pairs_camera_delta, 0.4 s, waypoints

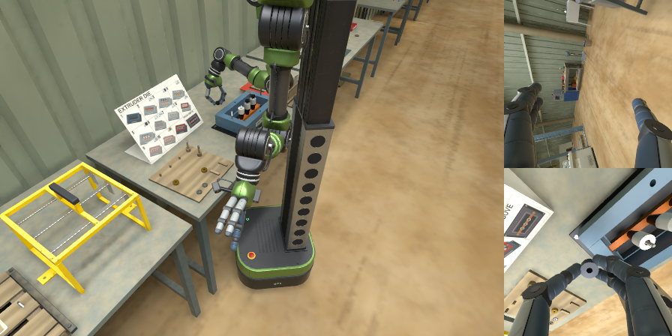R -185 -353 1588, 10 79 60, 93 -30 23, 15, tips 0 -17 145, 12 15 146, -12 16 146. L -52 164 702, -27 86 -43, 9 46 88, 126, tips 0 75 145, 12 -74 147, -12 -74 147. Base. Camera 1846, 1 -73 -68

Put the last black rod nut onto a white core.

R: position x=+86 y=-39 z=+44 rotation rx=+4.3 ry=+16.0 rz=+17.4 grip=-14 thumb thumb_x=+0 thumb_y=+10 thumb_z=-4 index index_x=+0 index_y=-9 index_z=-3 middle middle_x=+0 middle_y=-9 middle_z=-3 | L: position x=+0 y=-1 z=+0 rotation rx=-0.1 ry=+0.0 rz=+0.0 | base forward=+0 left=+0 turn_left=+0.0
